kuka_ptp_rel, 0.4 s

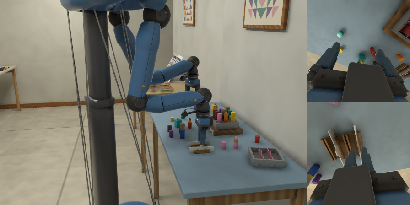R joints 9 -20 116 0 -95 14, 304 -250 66, 0 0 -100, -39 -92 0, 18. L joints -10 15 95 0 -110 10, 514 139 161, 0 0 -100, 0 -100 0, 94. Torso joints 786. Base. Camera -488 -1294 625, 44 86 -27, 89 -46 -1

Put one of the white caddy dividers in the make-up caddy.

R: PTP_REL {A1 -0.02, A2 0.00, A3 -0.92, A4 -0.01, A5 0.92, A6 0.02}
